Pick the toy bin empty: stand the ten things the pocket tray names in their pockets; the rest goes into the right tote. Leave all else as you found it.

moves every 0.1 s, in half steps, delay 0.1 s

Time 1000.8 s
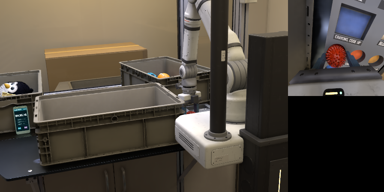C516 R547650636503600492580502559065e555501616

hold
hold
R502496500
R502474498
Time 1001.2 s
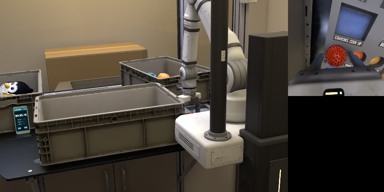C516 R546651636503600492580502559084e555502617

R500448498
R497424496
R495412495
R489404494500498500500
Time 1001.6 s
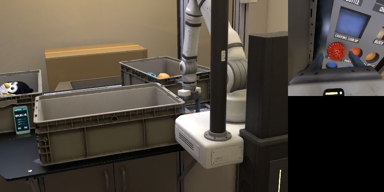C516 R546642636503600492580502559084e558496610

R481398493500498498500
R471392492500498498500
R463388493500498498500
R458390492500496498500
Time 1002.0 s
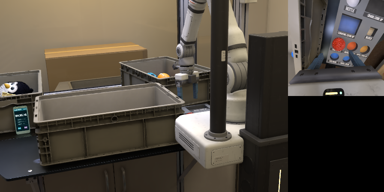C516 R543621634504600493580501560084e563485592

R454394491500494498496
R439404487499490496500
R421420486501488494500
R402446482501484492500
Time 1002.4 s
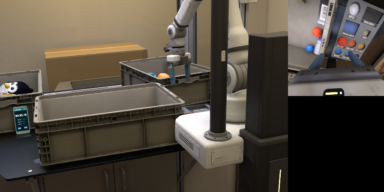C516 R533599632506600493577500564080e567480576

R392472480501480492500
R392502478500478490500
R398530479501480492500
R421562484501484494500
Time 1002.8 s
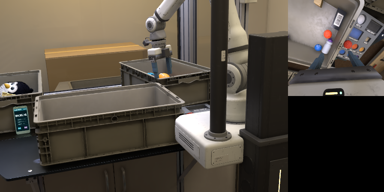C516 R512592628513599496568494573080e559481576

R446588490499490496500
R473602496500494498500
R490606500
R500606500
